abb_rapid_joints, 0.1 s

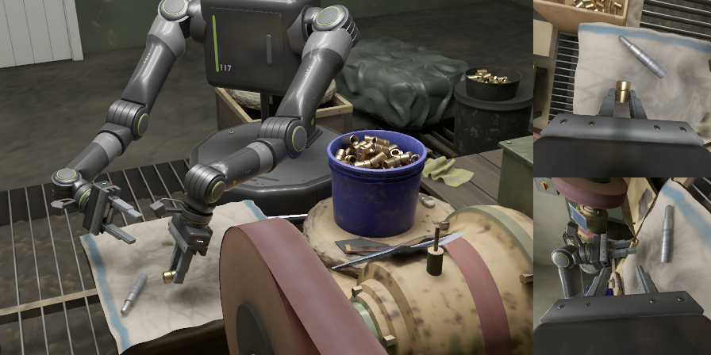R joints 53 6 33 88 -73 -19, 706 -9 372, 17 96 -22, 23 -26 -94, 49. L joints 58 5 40 21 -77 -32, 751 125 314, 29 -24 -93, -64 -77 0, 24. Torso joints 168. Camera 1815 871 1175, -80 -40 -45, -43 90 -3
T_ROB_R: MoveAbsJ [52.8,6.2,32.6,87.8,-73.2,-18.5], vmax, fine, tool0;
T_ROB_R: g_MoveTo 49.2;
T_ROB_L: MoveAbsJ [58.3,4.8,39.6,20.5,-76.6,-31.7], vmax, fine, tool0;
T_ROB_L: g_MoveTo 23.8;
Set_torso [168.4];

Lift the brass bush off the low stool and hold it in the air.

T_ROB_R: MoveAbsJ [52.8,6.2,32.5,87.9,-73.2,-18.6], vmax, fine, tool0;
T_ROB_L: MoveAbsJ [57.9,4.9,40.7,20.5,-77.3,-31.5], vmax, fine, tool0;
T_ROB_L: g_MoveTo 14.3;
